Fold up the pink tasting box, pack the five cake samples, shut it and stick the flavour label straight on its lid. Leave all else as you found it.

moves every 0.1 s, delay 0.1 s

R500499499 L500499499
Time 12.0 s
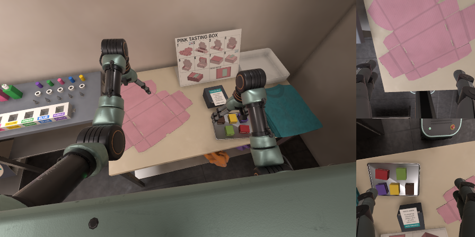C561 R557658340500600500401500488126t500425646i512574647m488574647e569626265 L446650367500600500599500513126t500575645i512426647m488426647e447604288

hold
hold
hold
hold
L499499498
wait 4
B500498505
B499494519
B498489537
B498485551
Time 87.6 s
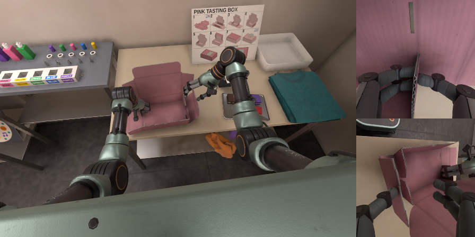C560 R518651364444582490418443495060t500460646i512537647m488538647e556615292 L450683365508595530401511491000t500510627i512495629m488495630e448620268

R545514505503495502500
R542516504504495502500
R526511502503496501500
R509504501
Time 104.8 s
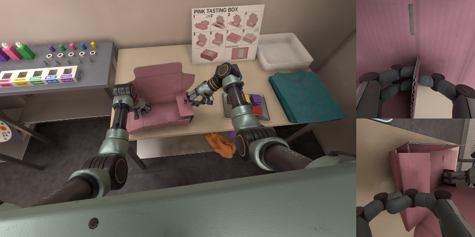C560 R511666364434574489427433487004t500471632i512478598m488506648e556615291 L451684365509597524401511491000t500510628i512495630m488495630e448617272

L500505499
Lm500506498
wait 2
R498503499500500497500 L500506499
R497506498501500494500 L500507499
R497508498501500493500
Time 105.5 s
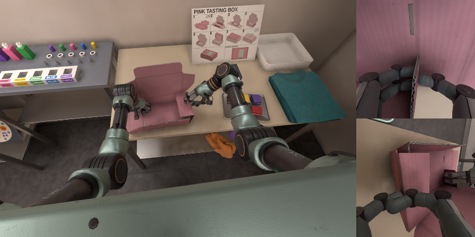C560 R511667364436576489425435487004t500472632i512478598m488507648e556615292 L451684365509597524401511491000t500510628i512495630m488495630e448617272

R497509498501500493500 L500507499
R500498501500500501500
R501495501499500504500
hold
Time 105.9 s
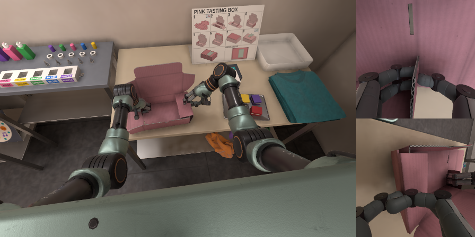C560 R511667364438578490423437486004t500472632i512478598m488507648e554615291 L451685366509597524401511491000t500510627i512495630m488495631e448617273

hold
Rt500501499
R499502500500500499500
R498506500501500496500 L501507499
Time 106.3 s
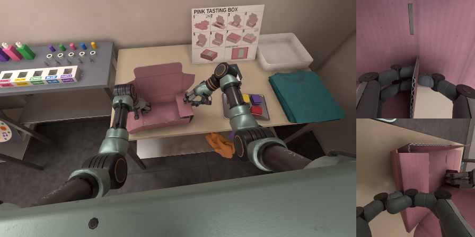C560 R511667364438578490424437486004t500472631i512478598m488507648e555615292 L451685365509597524401511491000t500510627i512495630m488495631e448617273

R497510500501499494500t500501499
L500508499
R500500500500500500500
hold
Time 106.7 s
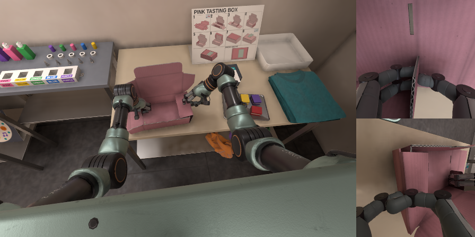C560 R510669365441580490421441485004t500473630i512478598m488509648e553615292 L451685366509597525401512491000t500510627i512495630m488495631e448617273

Lt500492497i500509495
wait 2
R499503500499500499500
R498505500499500498500
R499505500
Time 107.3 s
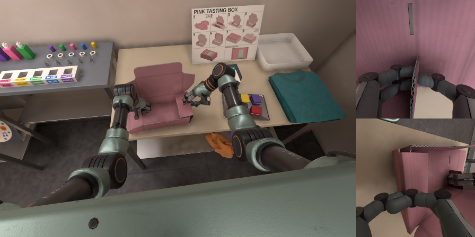C560 R510668364441580490421440485003t500473630i512478598m488508648e553615292 L451685366509597524401511491000t500510627i512495629m488495631e448617273

R499505500
hold
L501508499
hold
R498506499499501497500
R496508499499502494500 L500508499
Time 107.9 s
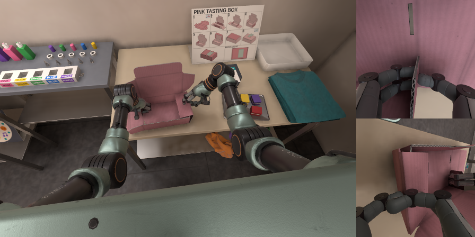C560 R510669365441580490421441485004t500473630i512478598m488509648e553615293 L451685366509597525401511491000t500510627i512495629m488495631e448617274

R495509499498504493500
R495509498497506493500
R496509499496507493500t500501499
R496509499495508493500
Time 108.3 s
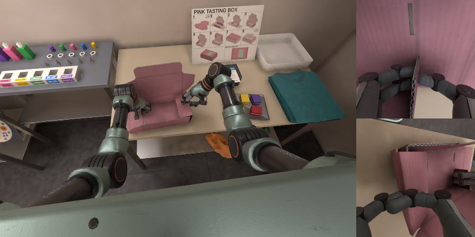C560 R509669365446584491417445489005t500473630i512478598m488511649e550615292 L451685366509597525401511491000t500510627i512495629m488495631e448617274

R497509499494510494500 L501509499
R498509499494511494500m500492498
R498508499494510495500t500501499 Li500508498m500508496
R498508499494509495500m500490497
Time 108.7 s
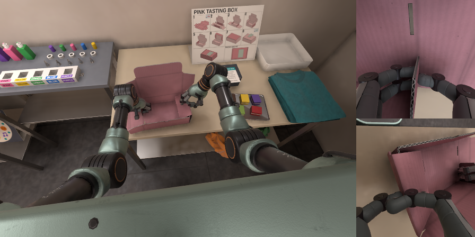C560 R508670365452587493412452504007t500472630i512478598m488514650e548615291 L451685366509597525401511491000t500510627i512495629m488495631e448617274

R498509499495506496500m500489497
hold
R499509499498502498500
hold
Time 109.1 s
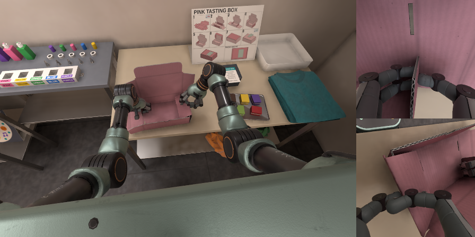C560 R508670365454589493411455513009t500470630i512478598m488515650e546615292 L451685366509597525401511491000t500510627i512495630m488495630e448617274

hold
R499509500497505498500
R499509500495509497500
R499509500494510496500 Li500508496
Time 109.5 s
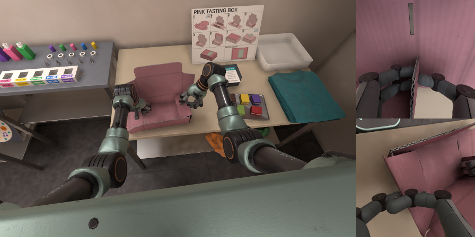C560 R508670365454589493412456515010t500470630i512478598m488515650e546615291 L451685366509597525401511491000t500510627i512495630m488495630e448617274

R499509500493511496500
R499509500494511496500
R499509500494511496500
R498510500494512495500
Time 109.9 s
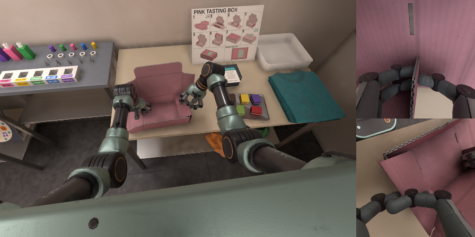C560 R508670365456590493413459529013t500469630i512478598m488519651e546615291 L451685366509597525401511491000t500510627i512495630m488495630e448617274

R498510500494512495500
R499509500494512495500
R499507500494512495500
R499508500494512495500
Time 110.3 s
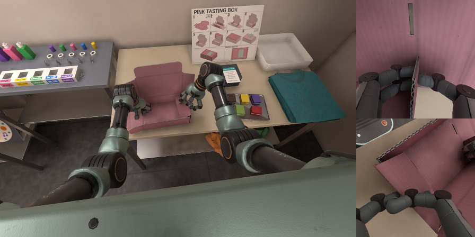C560 R507671365459591494416465542015t500468630i512478598m488521652e544615291 L451685366509597525401511491000t500510627i512495630m488495630e448617274

R500508500495512496500
R500509500496510496500t500508498m501479494
Rm501478494
Rt500508498m500479495 Lt500492497i500509495m500507497
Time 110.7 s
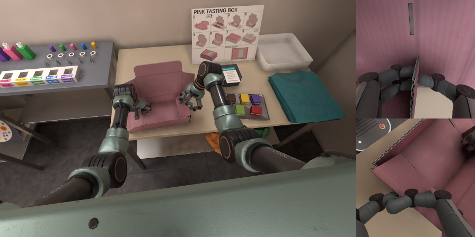C560 R507671365461592494420470551018t500466631i512478598m488524652e543615292 L451685366509597525401511491000t500510627i512495630m488495630e448617274

hold
R500510500498504498500
R499510500499500499500
R498510501502495499500
R498511501503491499500
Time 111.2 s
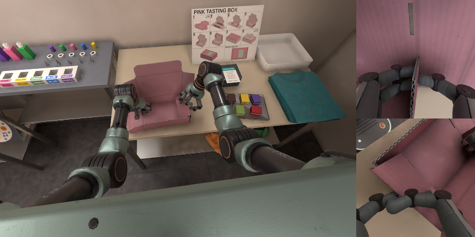C560 R507671366461592494418468548018t500466631i512478598m488523652e544615292 L451685367509596525401511491000t500510627i512495629m488495630e448617274

R498511501503489500500 L500509498
R497511501503488500500
R497511501504487500500m500484496
R497511501504487500500m500484496
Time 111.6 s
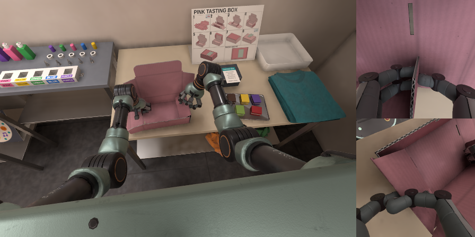C560 R506671367460592495412464531013t500468630i512478598m488518651e543614292 L451685366509596525401511491000t500510627i512495629m488495630e447617274

R498511500504487501500
R498511500503489500500
R498512500501492499500
R499513500
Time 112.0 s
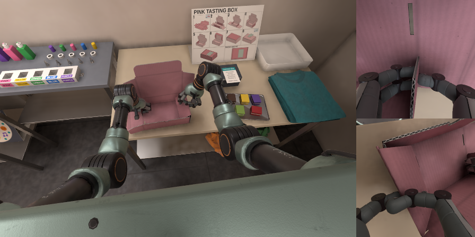C560 R506672367459591494409460512010t500469630i512478598m488515650e543613293 L451685366509596525401511491000t500510627i512495629m488495630e447617274

R500515499498501498500
L500510499
R500514499498502497500
hold
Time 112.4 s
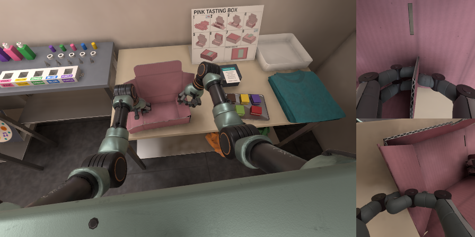C560 R506673368460591494409460511011t500470629i512478598m488517650e543613294 L451685367509596525401511491000t500510627i512495629m488495630e447617275

hold
R498512499499498499500
R497511498500495500500
R495509498501494500500
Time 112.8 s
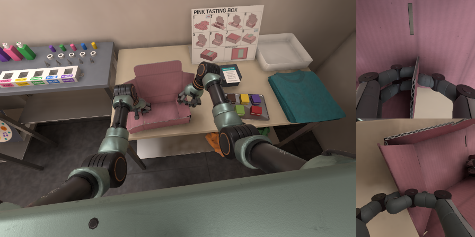C560 R506673368460591494409460508011t500470629i512478598m488516650e543613294 L451685367509596525401511491000t500510627i512495629m488495630e447617275

R495508498500495500500
R495508498 Li500508497m500508496
R496508498498500499500
R496510497497504497500
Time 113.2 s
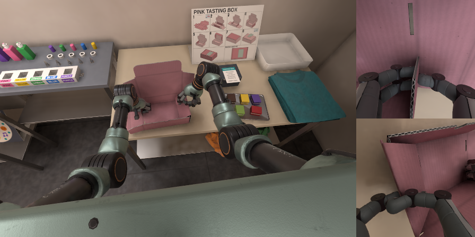C560 R505673367459591494409460502010t500469630i512478598m488514650e543613294 L451685366509597525401511491000t500510627i512495629m488495630e447617274

R496511497496508496500
hold
R497512497497503498500
hold
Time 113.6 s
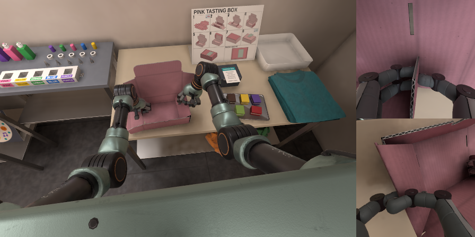C560 R505673368462592495408462508012t500467630i512478598m488515650e542613294 L451685367509597525401511491000t500510627i512495629m488495630e447617274

hold
L500508498
L500507498
L500505498
L500504498
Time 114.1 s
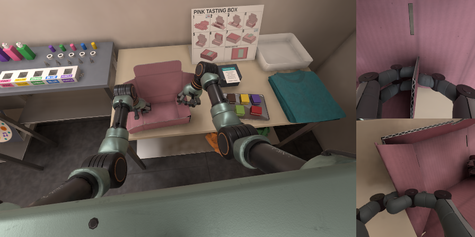C560 R505673368462592494408462509012t500467630i512478598m488515650e542613294 L451685366509597525401511491000t500510628i512495630m488495630e447617274

hold
hold
R498510497500498499500 L500504499
R499508497501494500500
R499507497502491501500 L500504500
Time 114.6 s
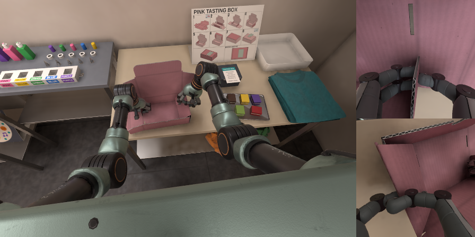C560 R505673367462592495408462507012t500468630i512478598m488515650e542613293 L451685366509597524401511491000t500511628i512495630m488495631e447617274

R499505497502491501500 L500503500
R500503497502491501500
R500502497502491502500 L500503501
R500502497501494501500
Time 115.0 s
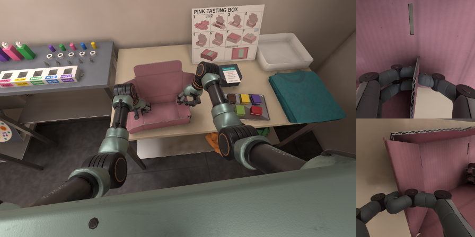C560 R505673367460592494409460494010t500469630i512478598m488513650e543613292 L451685365509597524401511491000t500511628i512495630m488495631e448617273

Rm500490497
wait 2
L500501500
L500499500
hold
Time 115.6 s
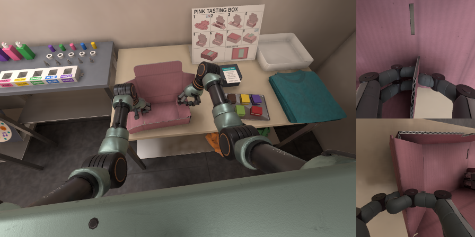C560 R506673366459591493410459488009t500470630i512478598m488513650e543613292 L451685365509597524401511491000t500511628i512495630m488495631e448617273

Lt500491495
hold
hold
R500502497499501499500
R499503497498504499500
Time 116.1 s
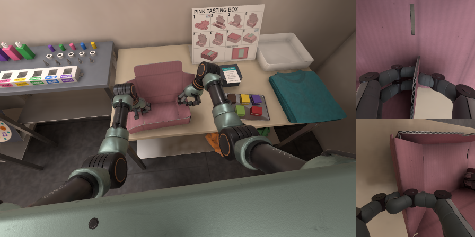C561 R506672366460591493410459488009t500470630i512478598m488513650e543613292 L452684365509597524401512491000t500511629i512495630m488495631e448617272

R499503497497506499500
R498503497497507499500
R498503497496507499500
R498503497496507499500
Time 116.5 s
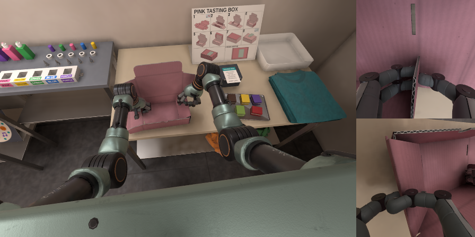C561 R505673366460591494409460497010t500469630i512478598m488514650e543613291 L451684365509597524401512491000t500511629i512495630m488495631e448617272

R498503497496508499500
R498504497496508499500
R497503497496508499500
R497503497497507499500
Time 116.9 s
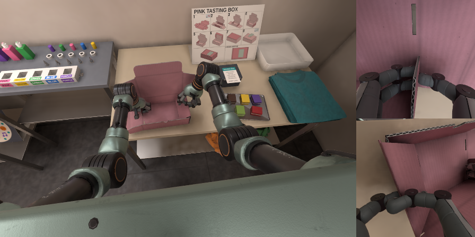C561 R505672366460591493409460507012t500468630i512478598m488515651e543613291 L451684365509597524401512491000t500511629i512495630m488495631e448617273

R497503497498505500500
R497503497498504500500
hold
hold
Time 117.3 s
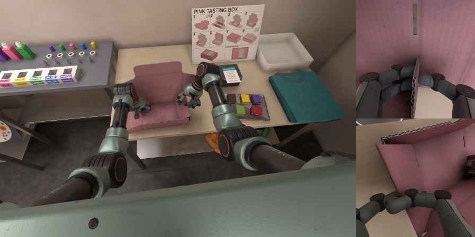C561 R505672365460591493409461513013t500467630i512478598m488515651e543613291 L451684366509597524401512491000t500511629i512495630m488495631e448617273

L500500499500500500500t500490494m500507497
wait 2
R499502497501497501500
R501501497503492501500 L500499499
R502499497505490502500
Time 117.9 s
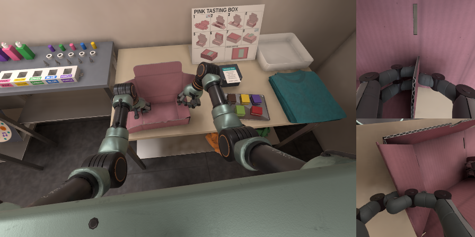C561 R505672365459591493409460509012t500468630i512478598m488515651e543614291 L451684365509597524401511491000t500511629i512495631m488495631e448617273

R503498497505489502500 L500498499
R504497497505489502500m500488497
R504496498505490502500m500488497 L500497500
R503497498503494501500
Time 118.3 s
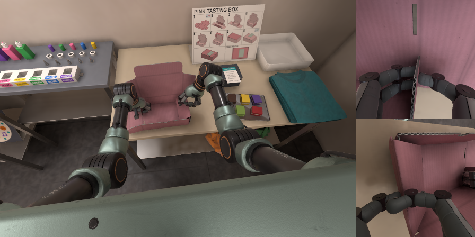C561 R506672364457590493410457492007t500471630i512478598m488512650e544614290 L452684365509597523401511491000t500510629i512495631m488495632e448617272

Rm500491497
Rt500502499
hold
R501499499500500501500
R502497498499500507500 L500500499
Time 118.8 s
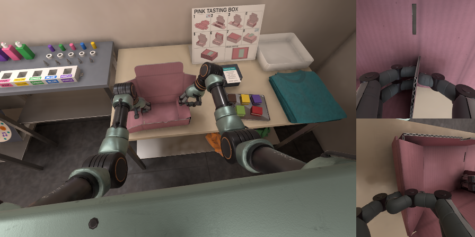C561 R507671364457590493411456488006t500471629i512478598m488510651e545615289 L452684365509597524401511491000t500510629i512495631m488495632e448617272

R503494497499501514500
R503492496498501518500 L500500499
R503492496498501518500t500502499m500496499 L500501498
R503493498498501516500 L500502498
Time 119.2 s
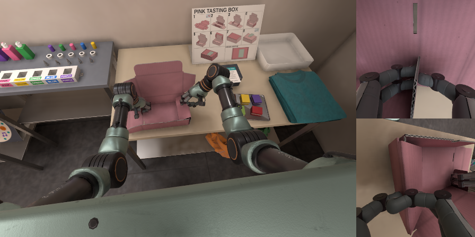C561 R507669363442581492419442489004t500472629i512478598m488507649e551616289 L451684366509597524401511491000t500510629i512495630m488495632e448617272

R504494498498501514500t500502498
R505496499499500509500
R507498499
hold
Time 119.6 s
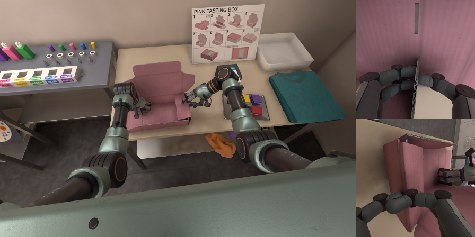C561 R509667363428569491432427491003t500472628i512478598m488507650e557616290 L451684366509597524401511491000t500510629i512495630m488495632e448617272

hold
R499500499
Li500507497m500508495
hold
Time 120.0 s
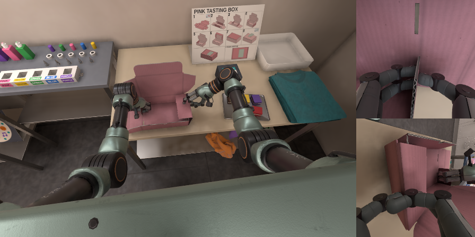C561 R510667363428568490432427491003t500472628i512478598m488507650e558616290 L451684366509597524401511491000t500510629i512495630m488495632e448617272

R499502497499502497500
R498504496498504495500
R497505495497505494500
R497506495496505493500
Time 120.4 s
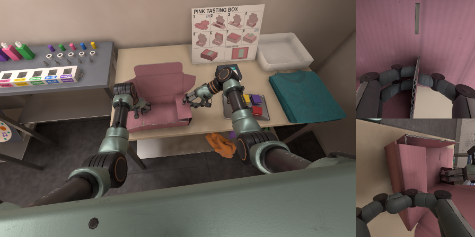C561 R509668363430571492429430495003t500473627i512478598m488508650e557617289 L451684366509597524401511491000t500510629i512495631m488495632e448617273

R496505495494507492500
R496503496493508492500
R501499500502498502500 L500499499
hold
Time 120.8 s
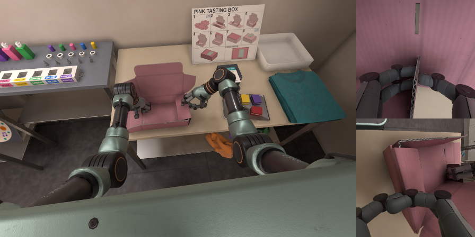C561 R508669362436577493423437506003t500473627i512478598m488508650e554618287 L451684366509597524401511491000t500510629i512495631m488495632e448617273

hold
L500500499
hold
R499500499498502498500
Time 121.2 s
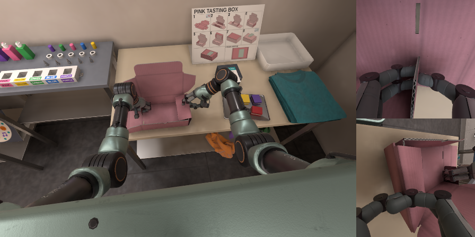C561 R509668362433574493426433499003t500473627i512478598m488508650e556617287 L451684366509597523401511491000t500510629i512495631m488495632e448617273

R495502497493509492500
R492503496489514488500
R492503496489514488500
R494503497491512491500
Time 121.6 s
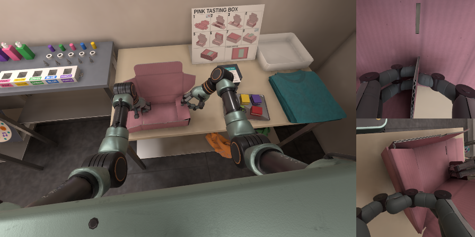C561 R507669362441580493420442516003t500473627i512478598m488508650e552618287 L451684366509597523401511491000t500510629i512495631m488495632e448617273

R496502497493511493500
R498502498495509494500
R498501498497506497500
hold
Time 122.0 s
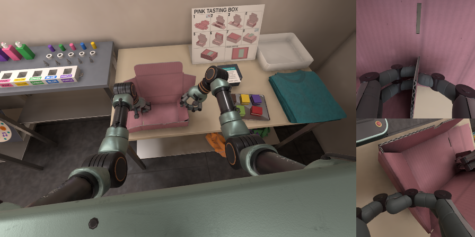C561 R506670361448585494418452532003t500473627i512478598m488509650e548618286 L451684366509597523401511491000t500510629i512495631m488495632e448617273

hold
R499501499498504496500
R499502498497508493500
R499502497497509492500
